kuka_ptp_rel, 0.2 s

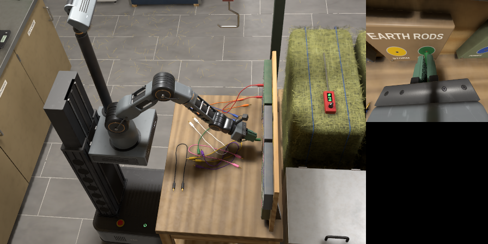R joints -7 44 102 -158 31 -30, 685 37 105, 89 -9 -44, 3 -97 26, 6. Torso joints 524. Base. Camera 699 -1162 1812, -17 59 -79, 98 14 -10

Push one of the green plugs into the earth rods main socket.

PTP_REL {A1 0.03, A2 0.15, A3 -0.29, A4 0.03, A5 -0.14, A6 -0.07}
GRIP(0.0)
